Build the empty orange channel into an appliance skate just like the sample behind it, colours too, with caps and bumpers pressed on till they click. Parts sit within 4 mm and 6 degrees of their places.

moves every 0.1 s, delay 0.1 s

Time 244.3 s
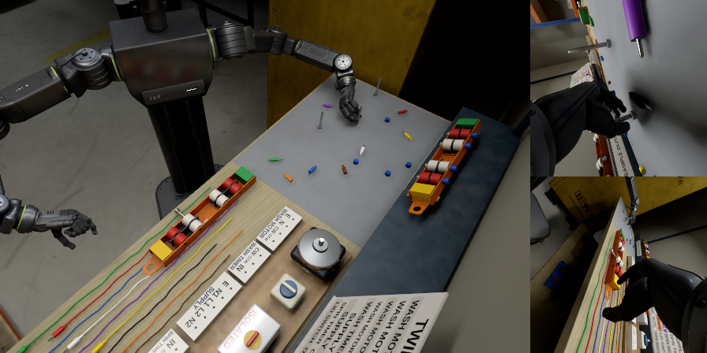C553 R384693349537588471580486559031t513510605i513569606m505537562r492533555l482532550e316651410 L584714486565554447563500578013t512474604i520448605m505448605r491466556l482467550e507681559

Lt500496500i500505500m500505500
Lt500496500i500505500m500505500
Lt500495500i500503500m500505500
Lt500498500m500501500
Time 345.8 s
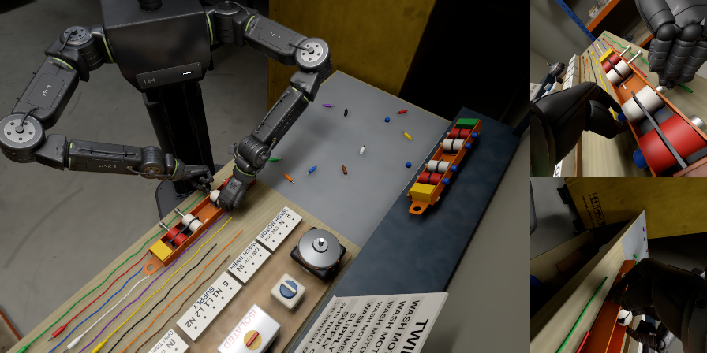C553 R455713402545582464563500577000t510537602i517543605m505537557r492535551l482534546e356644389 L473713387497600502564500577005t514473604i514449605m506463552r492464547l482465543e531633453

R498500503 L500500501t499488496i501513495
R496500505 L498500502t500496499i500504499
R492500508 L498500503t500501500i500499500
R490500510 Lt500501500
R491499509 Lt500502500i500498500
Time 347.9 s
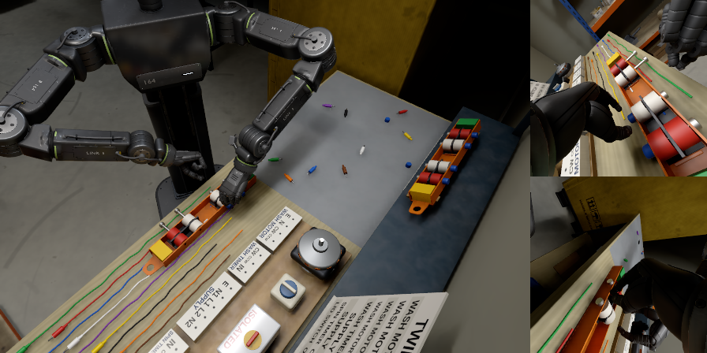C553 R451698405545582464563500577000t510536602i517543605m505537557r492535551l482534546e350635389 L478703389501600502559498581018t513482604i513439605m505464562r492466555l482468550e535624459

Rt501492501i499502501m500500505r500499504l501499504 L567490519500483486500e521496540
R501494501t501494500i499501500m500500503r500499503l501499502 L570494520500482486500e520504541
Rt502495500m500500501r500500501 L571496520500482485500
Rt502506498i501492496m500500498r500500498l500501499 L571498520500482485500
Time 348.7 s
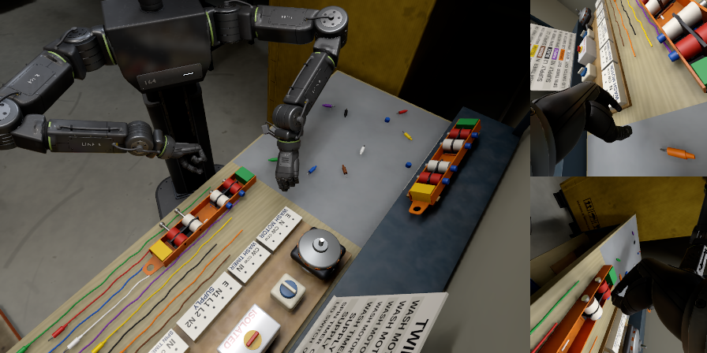C553 R452693405545582464563500577000t510534601i515539604m505537557r492534551l482533546e350632389 L521700401528596507523486596018t513482604i513439605m505464562r492466555l482468550e545626484

Ri501503501m500500498r500500498 L572503520500482484500
Rr500501499 L572504520500482485500
Rt501502499i500497499m500500501r500501500l500500501 L572504520500482485500
Rt502510497i502489496l500500501 L572505520500482484500
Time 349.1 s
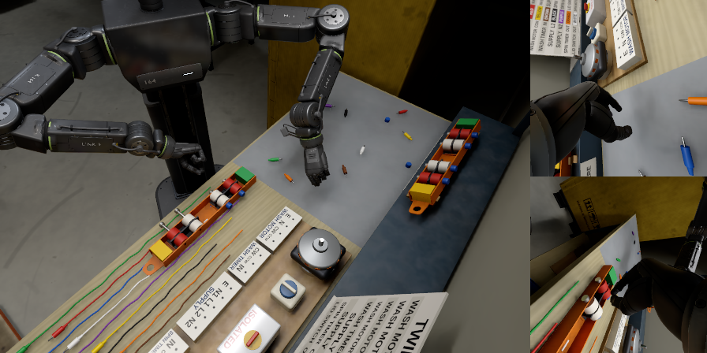C553 R452693405545582464563500577000t512531602i516542605m505537555r492535549l482534545e350632389 L544701407541590514502484599018t513482604i513439605m505464562r492466555l482468550e547629491

Rt502514495i502485493m500501500r500500499l500500499 L572506520500482484500
Rt502510497i499490495m500500498r500500498 L572506521500482484500
Rt501499500i497501500l500501498 L571507521499482484500
Rt502495501i500503501m500500498r499501499 L571508521499482485500
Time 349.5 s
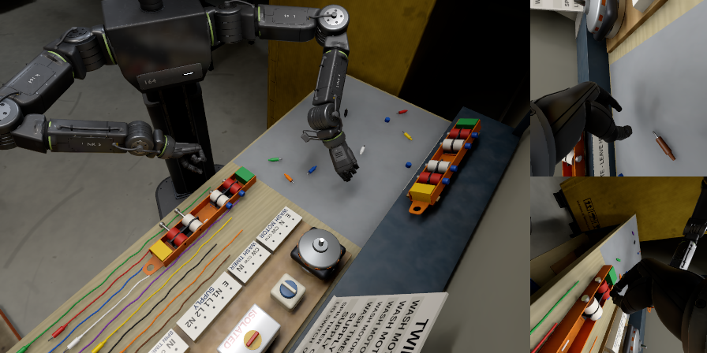C553 R452693405545582464563500577000t509535601i515539604m505537555r492535548l482534544e350632389 L567702413551583523480486597018t513482604i513439605m505464562r492466555l482468550e547632494

Rt503496501i501503501m500500501r500500501l500500501 L571508521500482484500
Rm500500502r500500502l501499502 L571509521500482484500
Rt502502500i501498499m500500503r500499502 L571510522500482484500
Rt502510497i502489495m500500501r500500501 L569513522500482485500e496512478
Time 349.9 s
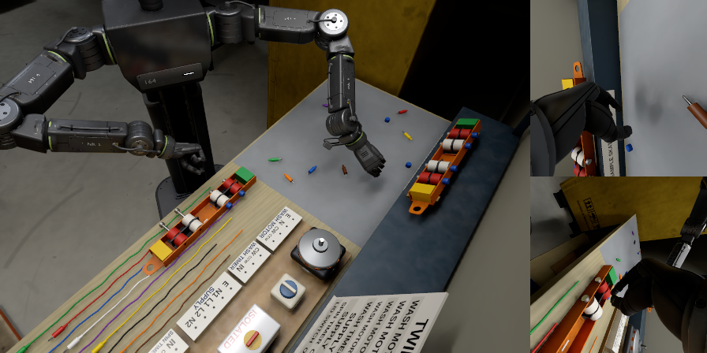C553 R452693405545582464563500577000t512531602i516542605m505537555r492535549l482534545e350632389 L590705419558575533460491591018t513482604i513439605m505464562r492466555l482468550e547635492

Rt502515494i502485492m500500499r500500499l500500499 L565514522500483485500e495515473
Rt501510496i498490495m500500498r500501498l500500498 L553515520500487488500e495516475
Rt501499501i496502501m500500498 L539514517500491491500e495515481
Rt503495502i499504502l500501499 L523510512
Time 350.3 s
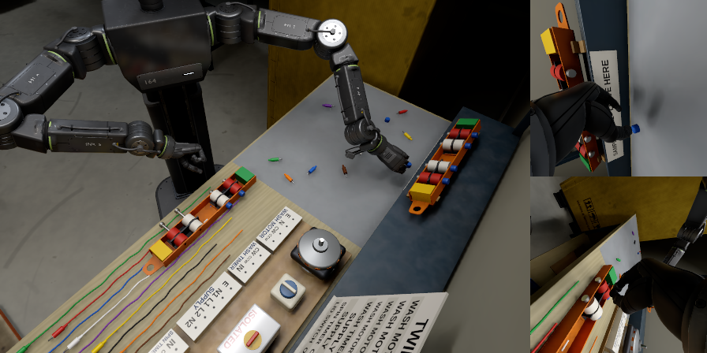C553 R452693404544582464563500577000t509536600i516538603m505537555r492535548l482534544e350632389 L610710426561567543444497583018t513482604i513439605m505464562r492466555l482468550e546639485

Rm500500501r500500501l500501501
Rl500500502
Rt502502500i501497499m500500502r500499502
Rt502510496i502489495
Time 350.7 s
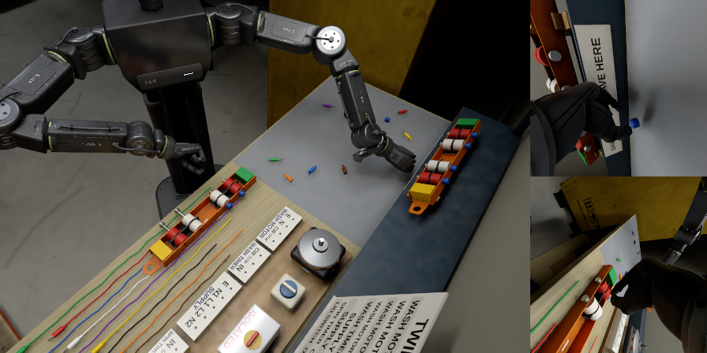C553 R452693405545582464563500577000t511532602i516542605m505537555r492536549l482534545e350632389 L614712428562565545441499581018t513482604i513439605m505464562r492466555l482468550e545640484

Rt502515494i503485492m500500499r500500499l500500499
Rt501510496i498490495m500500498l500501498
Rt501498501i497502501m500500498r500501498
Rt503494502i500505502 L499499501
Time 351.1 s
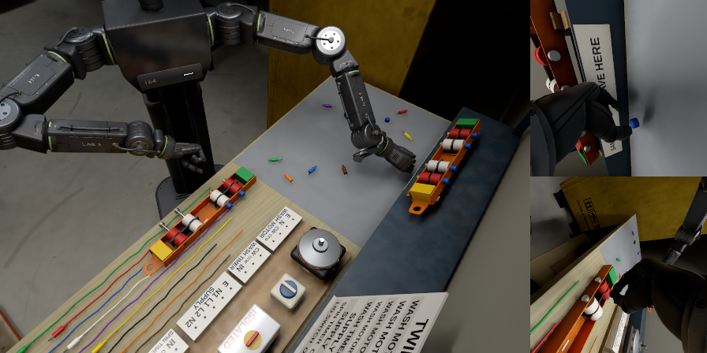C553 R452693405545582464563500577000t508537600i515537603m505537554r492535549l481535544e350632389 L614712428562564545442499581018t513482604i513439605m505464562r492466555l482468550e545640484

Rm500500501r499500500l501500501 L503503504499500499500
Rt503497501i500502501m500500502r500499502l501499502 L507508507
Rt502502499i501497499m500500503 L511512510
Rt502510497i502489495m500500501 L512513510500500499500t500498500i500503500
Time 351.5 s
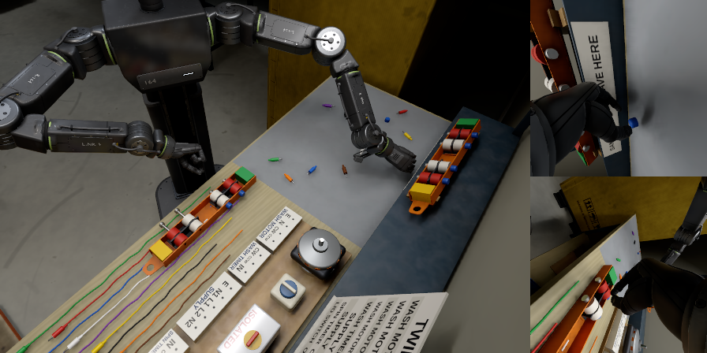C553 R452693405545582464563500577000t511532602i516542605m505537555r492535549l482534545e350632389 L616713429562564545441500581018t513482604i513439605m505464562r492466555l482468550e545642484

Rt503515494i503485492m500500499r500501499l500500499 L511511510t500495500i500505500
Rt502510497i498490495m500500498r500500498l500500498 L509509509i500505500
Rt501497501i497503501m500500498r500500498 L505505506t500496500i500506500
Rt503494503i500506503m500501498r500501499l500501499 Lt500497500i500506500
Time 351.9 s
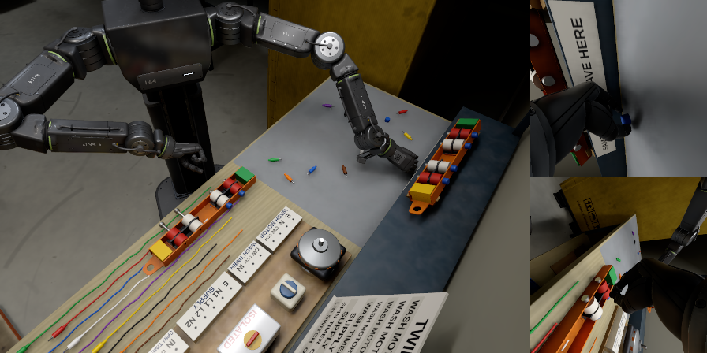C553 R452693405545582464563500577000t507538600i515536602m505537555r492535548l482534544e350632389 L619717432562564545441500581011t513477604i513444606m505464562r492466555l482468550e545644483

Rt504495502m500500501r500500501l500500501 Lt500497500i500506500
Lt500497500i501506500
Rm500499502r500499502l500499502 Lt500499500i500503499
Rt502506498i502493497m500500502 Lt500495499i501507498m500500499
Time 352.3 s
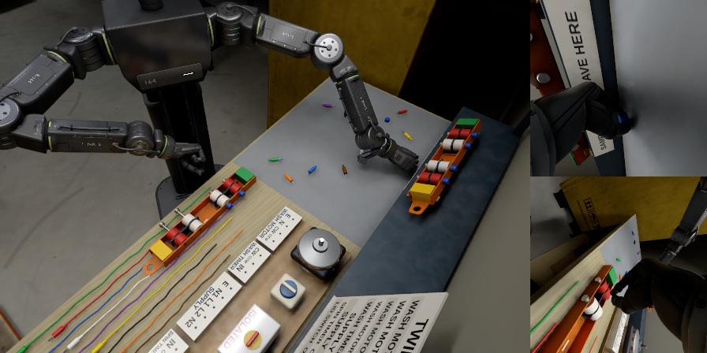C553 R452693405545582464563500577000t510532602i516542605m505537555r492535549l482534544e350632389 L620718433562564545441500581007t513476605i513448606m505464562r492466555l482468550e544645483

Rt502513495i503486493m500500501 Lt501490497i502511496m500500497r500500498l501500498
Rt502514494i502485492m500501498r499501499l500501499
Rt502505498i501495498m500500498r500500498l501501498 L499499501m500500497r500500498
Rt503497501i501503502m500500498r500501498 Lt501489497i502512496m500500497r500500498l501500498
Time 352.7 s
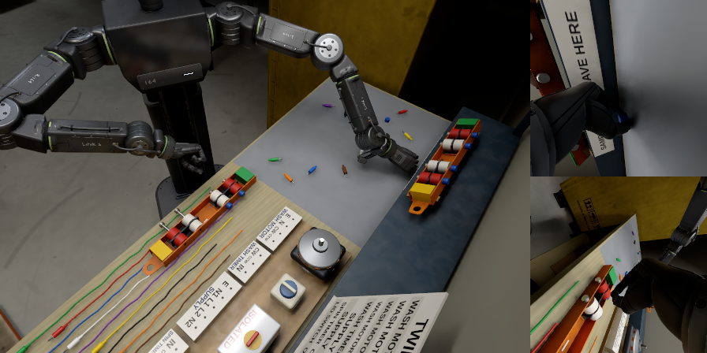C553 R452693405545582464563500577000t508535601i515538603m505538555r492535549l482534545e350632389 L620718433562564545441501581006t513475604i513450606m505463560r492466553l482468548e544645483

Rt503496501i501503502 L499498500t501488497i502513496r500500498
Rm500500501r500500501l500500501 L496488500500501502500m500500497r500500498l501500498
Rt502502500i501497499m500500502r500499502l500499502 L492476498500502505500r500500498l500500498
Rt502510497i502490495 L477467493500506510500t501492498i501509497m500500498r500500498
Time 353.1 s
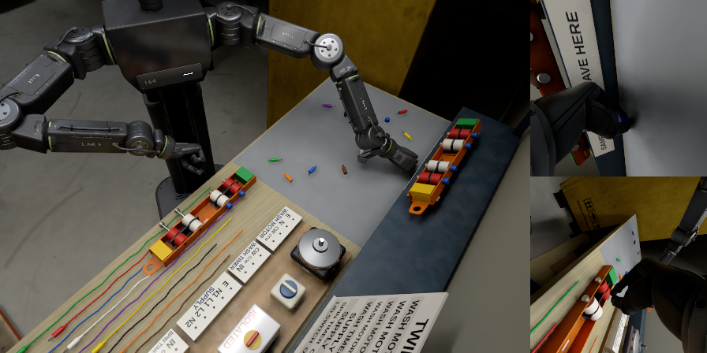C553 R452693404545582464563500577000t510532602i516541605m505537555r492535549l482534544e350632389 L619717432562565545442500581005t513474604i514450606m505463556r492466551l483468546e545643484

Rt503515494i503485492m500500499r499500500l500501500 L461464486500509515500t501493498i500508497m500500498r500500498
Rt502510496i498491495m500500498r500500498l500501498 L445467480500512519500t502492498i501509497m500499498r500499498l500499499
Rt502497501i498504501m500500498 L435473476500513521500t501490497i501510496
Rt503493503i500506503r500501498 L430480473500514522500t501488497i502511496m500499499l500499499
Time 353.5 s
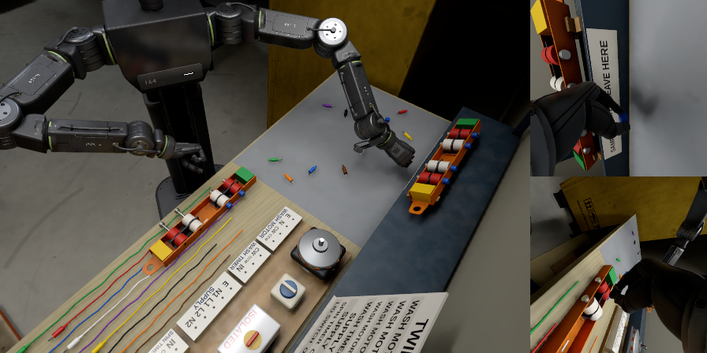C553 R452693405545582464563500577000t507538600i515535602m505537554r492535549l482535544e350632389 L608707428555574539450492586006t513475604i513450606m505463554r492466549l482467545e547636493

Rt504494502i501506503m500500501r500501500l500500501 L428485472501514523500t501487496i502512496r499499499l500499499
Rm500500502r500500502 L427488472501514524500m500500499
Ri501500500m500500502l500499502 L427491471501514524500l500499499
Rt502507498i501492497m500500502r500499502 L426493471501514524500r500499499
